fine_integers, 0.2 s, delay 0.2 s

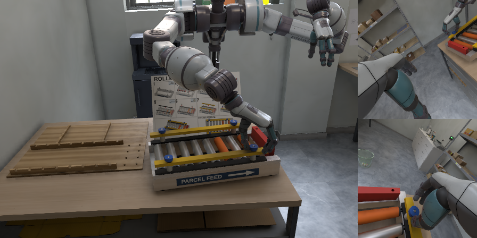R 927 9 986, 0 5 -100, 47 88 5, 41, tips 16 24 153, 33 86 154, 9 86 155. L 526 379 1179, 0 0 -100, -100 0 0, 119, tips 21 14 152, 30 -130 154, 6 -130 154. Base. Camera 1812 -270 1512, -91 1 -42, 4 100 -5
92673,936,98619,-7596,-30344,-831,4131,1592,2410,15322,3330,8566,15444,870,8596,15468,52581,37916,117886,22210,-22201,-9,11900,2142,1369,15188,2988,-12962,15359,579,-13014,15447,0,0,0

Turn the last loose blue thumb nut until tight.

89032,-789,98562,-7580,-30349,-891,3427,2250,3166,15327,3338,8507,15445,868,8602,15464,52447,37823,117961,22215,-22211,0,11900,2135,1350,15194,2995,-12958,15361,581,-13009,15449,-15,-7,7
